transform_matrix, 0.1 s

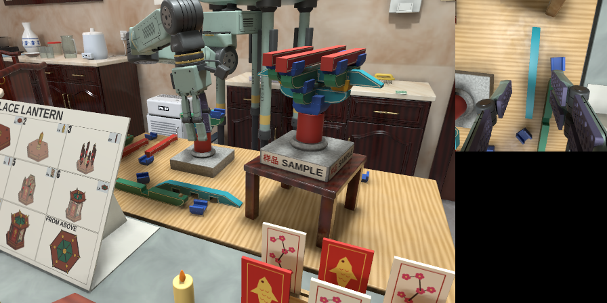R 647 411 186, -7 10 -99, 89 46 -1, 47. Base. Camera 1069 962 421, -62 -68 -39, -73 68 -2
matrix: -0.459 0.885 -0.071 0.647 0.879 0.465 0.104 0.411 0.125 -0.014 -0.992 0.186; gripper: 0.047
base: 0.000 0.000 0.000

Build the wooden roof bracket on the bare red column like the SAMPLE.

matrix: -0.491 0.871 -0.036 0.680 0.868 0.492 0.062 0.437 0.072 -0.001 -0.997 0.144
